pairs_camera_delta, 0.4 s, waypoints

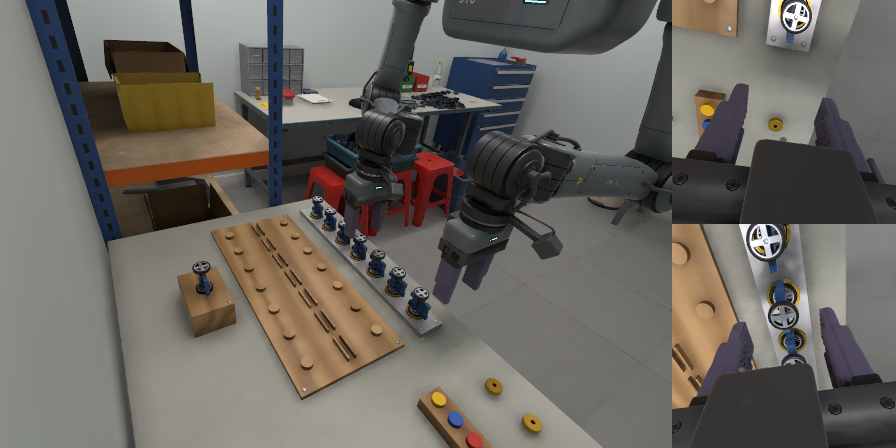R 59 7 745, -10 84 53, 85 -21 49, 60. L 194 99 552, -9 84 53, 85 -22 49, 60. Base. Camera 481, 9 -84 -53

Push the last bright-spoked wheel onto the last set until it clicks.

R: position x=+12 y=-21 z=-31 rotation rx=+0.0 ry=+0.3 rz=-0.4 | L: position x=+0 y=+0 z=+0 | base forward=+0 left=+0 turn_left=+0.0
